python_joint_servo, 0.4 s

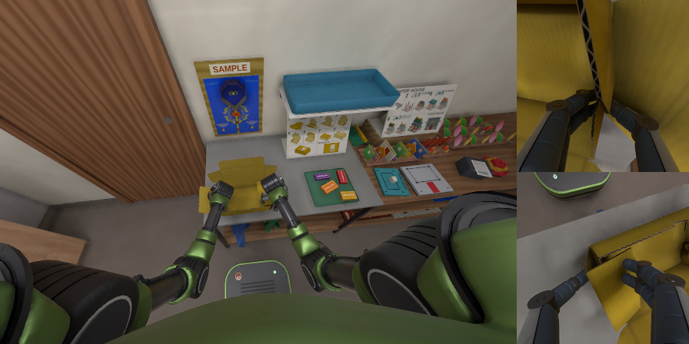R joints -19 0 94 -24 -101 -62, 462 -108 855, 14 26 -96, 16 95 28, 43, tips 0 -26 145, 12 36 147, -12 34 146. L joints -16 3 81 -34 -79 -62, 530 147 810, 31 -17 -94, 2 99 -17, 0, tips 0 4 144, 12 -9 146, -12 -9 145. Torso joints 733. Base. Head -6 57. Camera 98 -7 1726, 54 -5 -84, -10 -99 0
right.servo_j([-0.327, 0.001, 1.643, -0.411, -1.764, -1.087])
right.gripper.move(0.043)
right.move_thumb(0.000, -0.026, 0.145)
right.move_index(0.012, 0.036, 0.147)
right.move_middle(-0.012, 0.034, 0.146)
left.servo_j([-0.274, 0.054, 1.416, -0.599, -1.385, -1.085])
left.gripper.move(0.000)
left.move_thumb(0.000, 0.004, 0.144)
left.move_index(0.012, -0.009, 0.146)
left.move_middle(-0.012, -0.009, 0.145)
torso.move(0.733)
base.move(0.000, 0.000, 0.000)
head.move(-0.100, 1.000)

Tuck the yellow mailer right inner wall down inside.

right.servo_j([-0.341, 0.084, 1.531, -0.429, -1.727, -1.290])
right.gripper.move(0.027)
right.move_thumb(0.000, -0.024, 0.144)
right.move_index(0.012, 0.025, 0.146)
right.move_middle(-0.012, 0.028, 0.146)
left.servo_j([-0.271, 0.062, 1.395, -0.595, -1.383, -1.092])
left.move_thumb(0.000, -0.014, 0.135)
left.move_index(0.012, 0.024, 0.121)
left.move_middle(-0.012, 0.016, 0.133)
torso.move(0.732)
head.move(-0.098, 1.000)
